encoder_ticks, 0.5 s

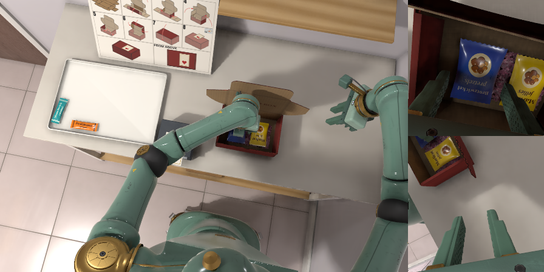R joints 62 32 -34 80 121 -138 8, 549 -234 1012, -1 30 -95, 97 -24 -8, 29. L joints 55 5 -59 73 84 -120 97, 496 19 855, 1 -1 -100, 4 -100 1, 66. Torso joints 357. Base. Camera 217 68 1923, 21 5 -98, 21 -98 -1
2755,2407,1656,2962,3424,482,2143,29,2677,2100,1377,2881,3000,684,3147,66,357,0,0,2048

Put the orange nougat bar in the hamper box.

2754,2407,1656,2963,3423,482,2143,29,2717,2294,1393,3136,3256,514,3320,84,357,0,0,2048
